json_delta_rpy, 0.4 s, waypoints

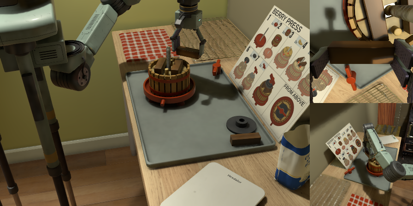R 664 -50 191, 1 0 -100, -69 73 -1, 92. Base. Camera 246 -1202 772, 20 81 -56, 96 -26 -4

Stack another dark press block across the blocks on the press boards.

{"arm": {"position": {"x": -56.9, "y": 30.0, "z": 7.7}, "rotation": {"roll": 0.1, "pitch": 0.4, "yaw": 16.0}, "grip": 0.67}, "base": {"forward": -0.5, "left": 0.1, "turn_left": 0.0}}
